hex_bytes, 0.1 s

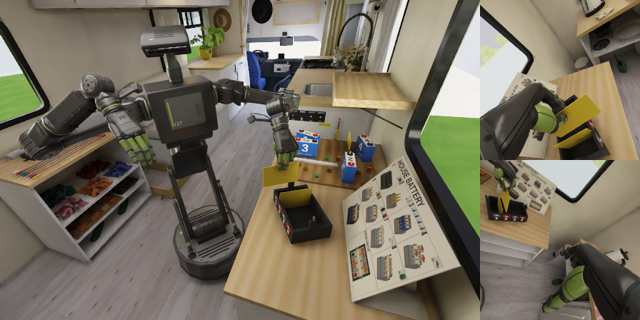R -329 344 574, -1 100 -1, 76 0 -66, 96, tips 15 -12 123, 21 106 124, 4 106 125, -13 107 122, -28 104 102. L 123 482 653, 3 99 -10, -16 10 98, 0, tips 16 -40 124, 24 -51 125, 7 -51 125, -10 -43 56, -22 -42 51. Base. Camera 726, -4 56 83, 100 7 0

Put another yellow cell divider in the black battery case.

7EE7E27FF7F980780000080080080080080080080080080080080080080080080081D8087F18047F8801FFF800800800800800800800800800800800800800800800844839800
